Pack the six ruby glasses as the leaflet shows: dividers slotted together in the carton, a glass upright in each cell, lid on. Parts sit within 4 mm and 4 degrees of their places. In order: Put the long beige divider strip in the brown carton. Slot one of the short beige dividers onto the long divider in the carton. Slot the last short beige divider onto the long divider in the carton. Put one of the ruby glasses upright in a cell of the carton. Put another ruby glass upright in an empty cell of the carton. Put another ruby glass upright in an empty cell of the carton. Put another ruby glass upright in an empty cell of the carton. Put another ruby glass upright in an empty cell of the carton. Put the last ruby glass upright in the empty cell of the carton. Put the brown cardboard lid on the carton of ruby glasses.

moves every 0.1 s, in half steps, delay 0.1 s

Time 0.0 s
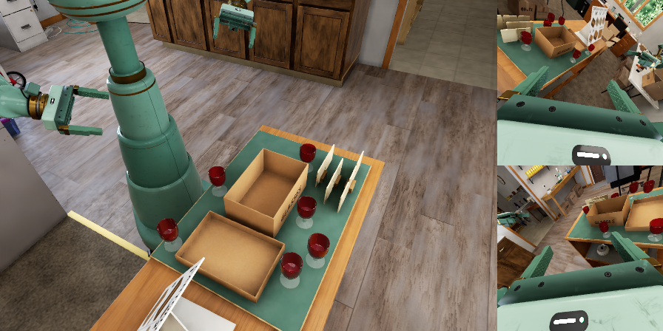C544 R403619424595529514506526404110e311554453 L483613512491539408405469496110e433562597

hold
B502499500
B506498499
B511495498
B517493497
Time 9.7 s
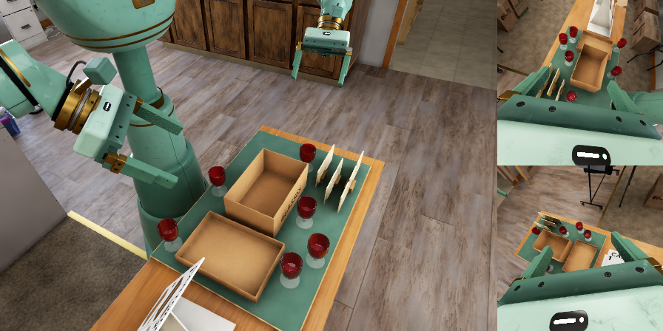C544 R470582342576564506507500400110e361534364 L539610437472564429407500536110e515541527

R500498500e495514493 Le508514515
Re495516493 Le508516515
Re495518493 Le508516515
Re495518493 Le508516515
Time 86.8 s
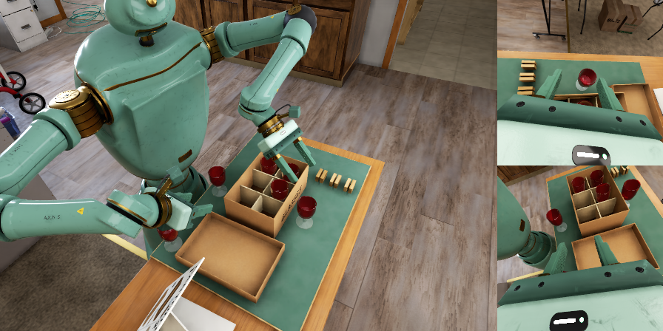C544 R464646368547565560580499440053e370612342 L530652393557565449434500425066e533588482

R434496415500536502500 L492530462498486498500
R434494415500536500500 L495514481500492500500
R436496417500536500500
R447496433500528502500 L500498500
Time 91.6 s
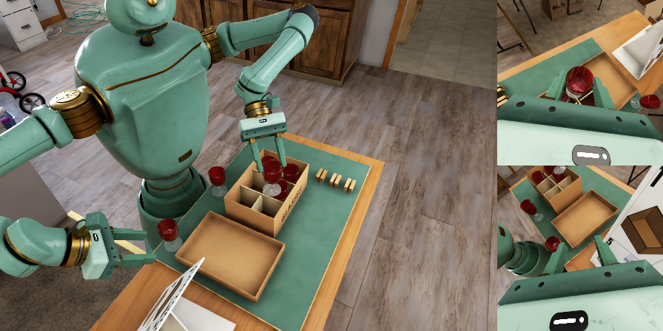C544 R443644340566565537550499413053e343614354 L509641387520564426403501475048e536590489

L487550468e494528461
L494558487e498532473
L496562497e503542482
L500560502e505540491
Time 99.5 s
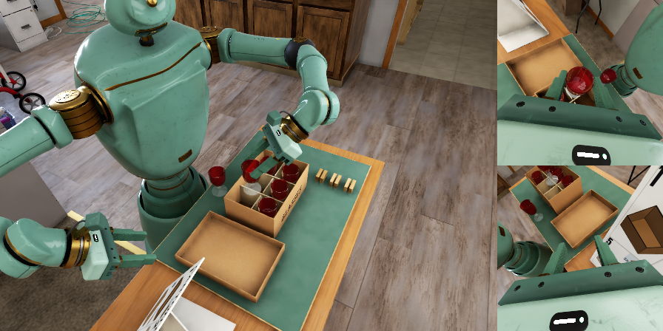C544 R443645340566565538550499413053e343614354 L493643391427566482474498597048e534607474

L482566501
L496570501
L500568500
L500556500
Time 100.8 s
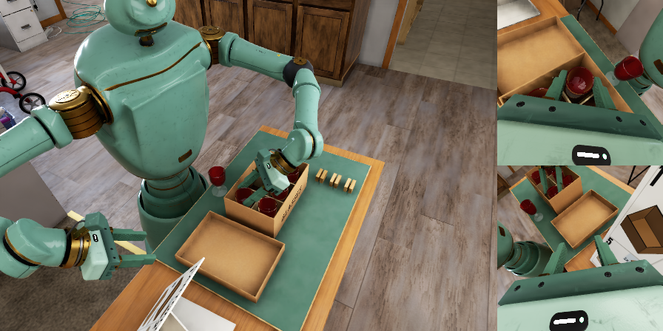C544 R443645340566565538550499413053e343614354 L489668391427565482475499597048e534622473

hold
L498500500
hold
hold
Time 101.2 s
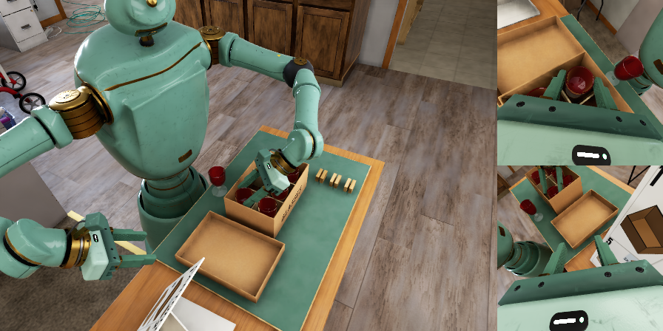C544 R443645340566565538550499413053e343614354 L489668391427565482475499597052e534623473

L500482502
L500452502
L495432507
L487428520500496498500e513454522
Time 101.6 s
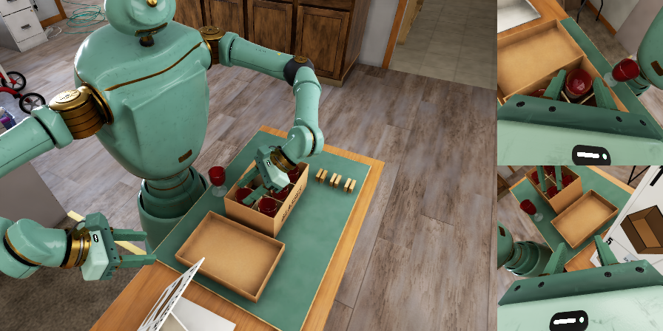C544 R443645340566565538550499413053e343614354 L489664391427565482475499597052e534620474

L474446540501492496514
L460480561501490496500
L455506572501488496500
L452518574503486496500
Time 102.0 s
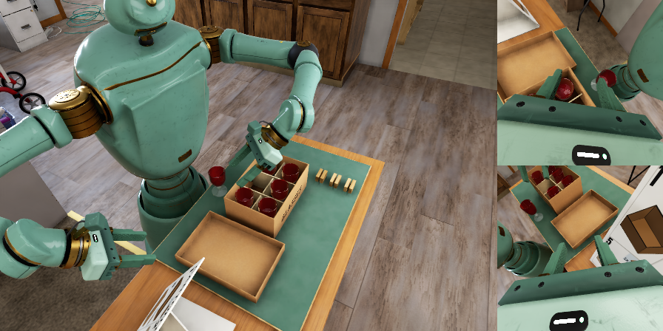C544 R443645340566565538550499413053e343614354 L484653399430568478470499595066e538613482

L455520568503488496500
L463516559500492498500
L476510541500494498500
L489506519
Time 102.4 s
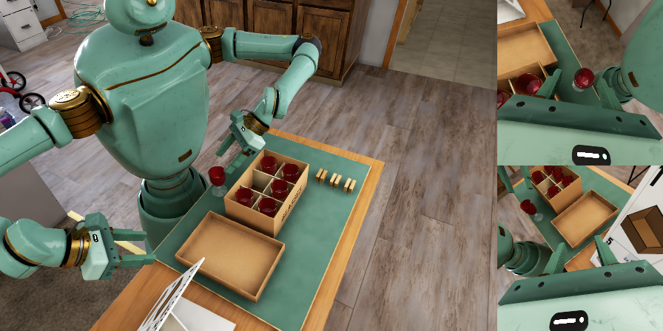C544 R443645340566565538550499413053e343614354 L475657414434570472461500592066e542613495

hold
L498500500
hold
L492510497
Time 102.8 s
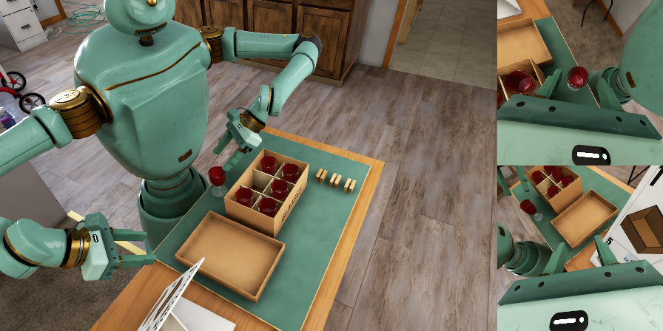C544 R443645340566565538550499413053e343614354 L474658416435570472460500592066e542613496

L479532489502502502500
L476546488e494518471
L483548493
L492534499
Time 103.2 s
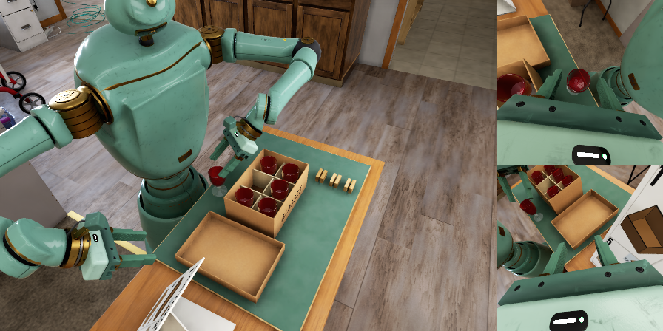C544 R443645340566565538550499413053e343614354 L470664414433570473461498592066e541616492

L498516500
hold
hold
L500498502500500500475
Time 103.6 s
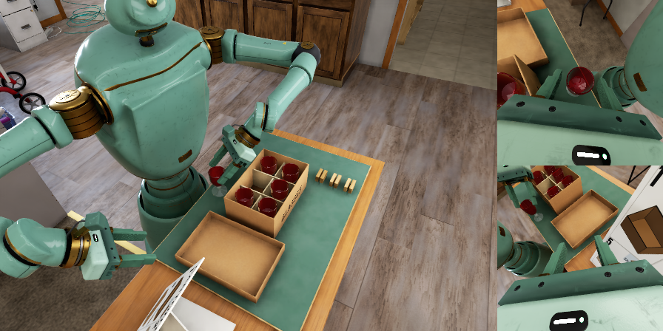C544 R443644340566565538550499413053e343614354 L469669414434570473461499592066e541618491

hold
hold
hold
L498486500
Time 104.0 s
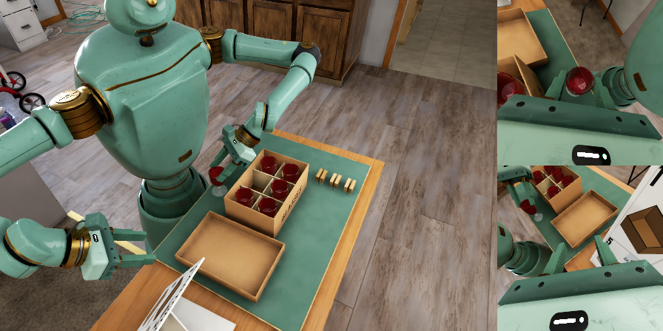C544 R443645340566565538550499413053e343614354 L470668414434570473461498592049e541618491

L498464500
L502440500500500500490
L508418501
L520410501500504500500
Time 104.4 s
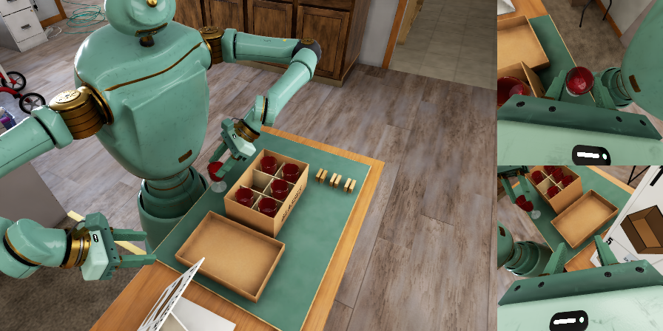C544 R443645340566565538550499413053e343614354 L470661414434570473461498592049e541615492

L536412500500508500500
L559426497500510500500
L580444496500512500500
L592466494500514500500
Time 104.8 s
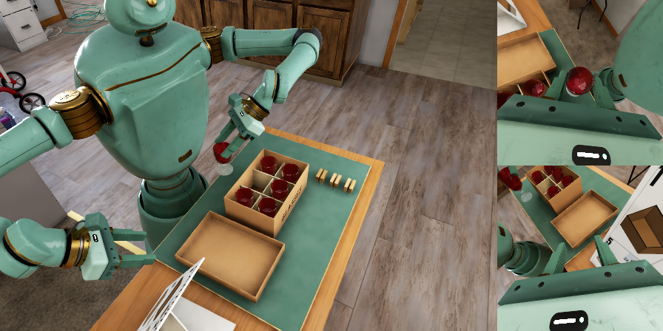C544 R443645340566565538550499413053e343614354 L478643413433570476465499594049e541607494

L598486493500514500500
L592500494500514500500
L580504496500512498500
L555504496500510498500
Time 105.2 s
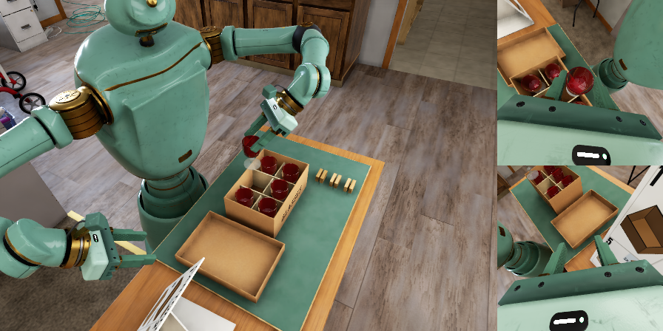C544 R443645340566565538550499413053e343614354 L498639412430569483475499597049e541605494

L524504500
L504504501
hold
hold
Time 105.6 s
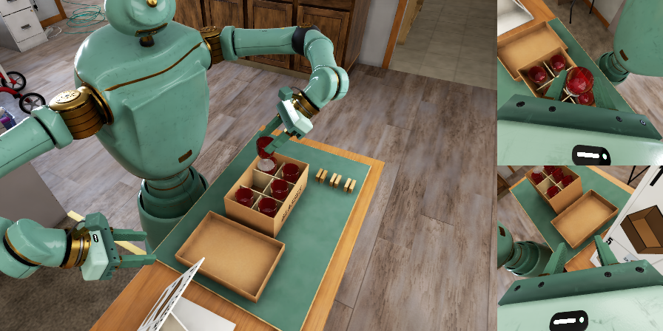C544 R443645340566565538550499413053e343614354 L505639411430570486479499598049e541605492

L478518483500498500500e496504485
L460540470500498502500
L467558475
L486568488
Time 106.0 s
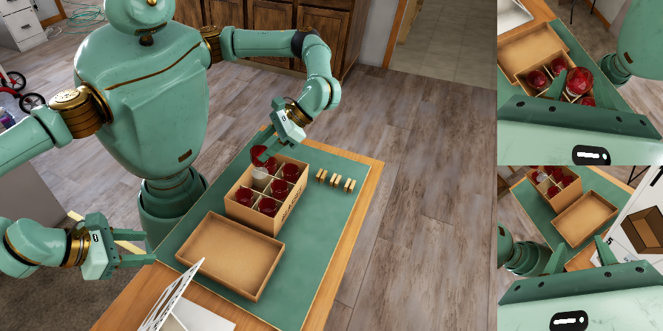C544 R443645340566565538550499413053e343614354 L500645407429569486479498598049e540606488

L496572497
L498568502
L498554502
L500540500
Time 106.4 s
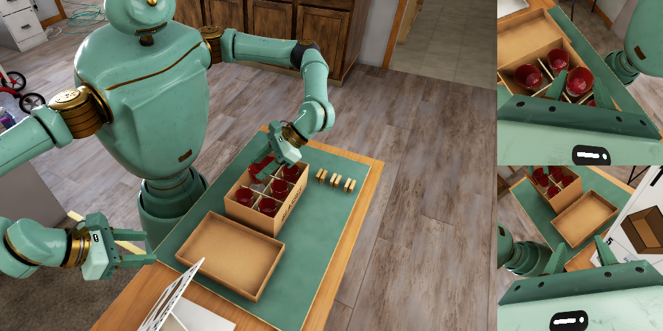C544 R443645340566565538550499413053e343614354 L499660406429569485478498598049e540615487

L500532500
L500528500
L500518502
hold
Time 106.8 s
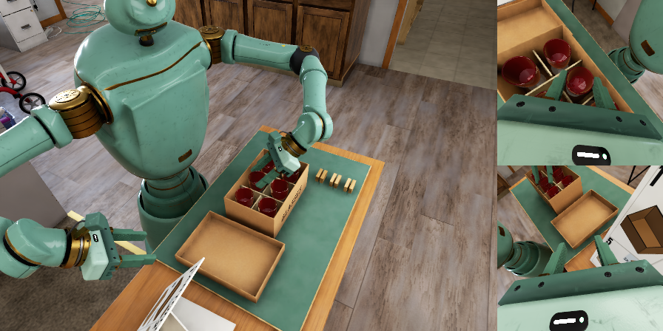C544 R443645340566565538550499413053e343614354 L499667406429569485478498598049e539619486

hold
L500500502500500500514
L500500500500500500504
R504510513500496500471 L500480500
R511526532500486500500 L500444500
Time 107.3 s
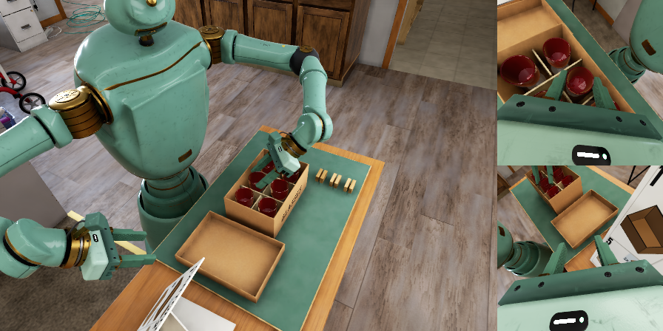C544 R443645340566565538550499413053e343614354 L499667406429569485478499598049e539620487

R519540549500476500500 L506420511500494500500
R523550560500470500500 L518420527500484500500e513456547
R524554566500466498500 L532438543500476502500e517468575
R524554566500466498500e542504478 L542464555500470502500e516488595
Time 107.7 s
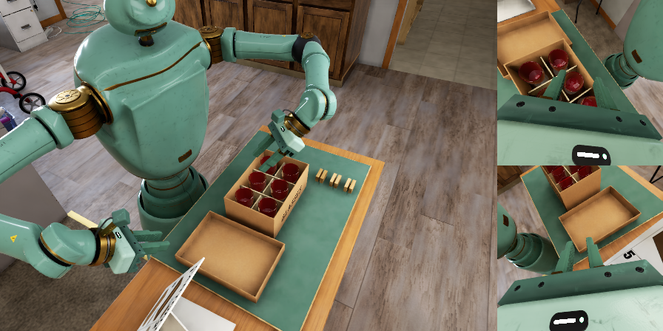C544 R448654351558565549565499424024e348615351 L502652410431569479470499596053e541612492

R523554564500468500500 L546484560499466504500e510502607
R523552564500468500500 L548490560497464504497e502502606
R519550560500470500500 L548494560498464502500
R515540547500476498500 L548494560500464502500
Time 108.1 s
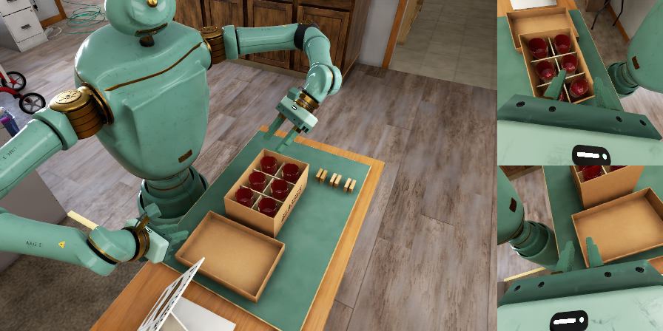C544 R453666365544564563582499443024e358616346 L512648422437568461446499584049e544611514

R510524530500486498500 L548494560500464502500
R504510513500494500500 L548494560500464502500
L547494562498464502500
L549496562498464502500
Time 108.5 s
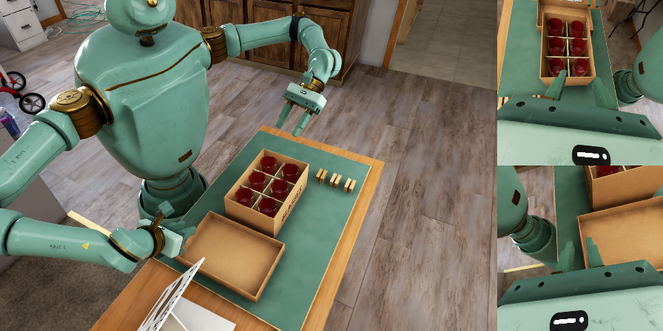C544 R455671371538564567587499451024e365618344 L523647435450566445425499566050e540612535

L551496562500464502500
L551494562500464502500
L544494555500468502500
L537496546500474502500
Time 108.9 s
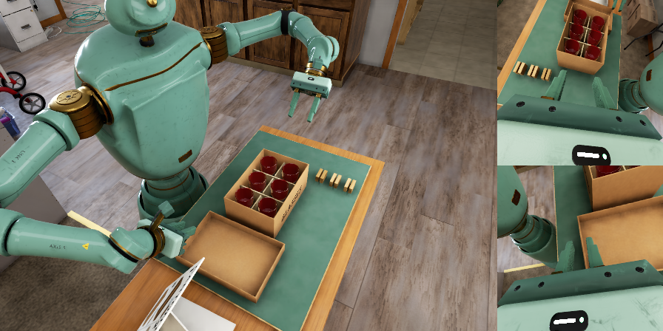C544 R455671370538564567587499451024e365618344 L534646449466565432410498543050e531613553

L524498530500484500500
hold
L502498502
L500498500500500500500
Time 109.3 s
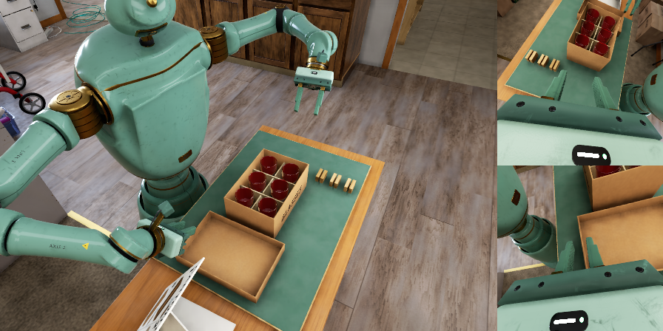C544 R455671370538564566587499451024e365618344 L539646454473565429406498534050e526614560

hold
R501508506
R508526515
R511538520
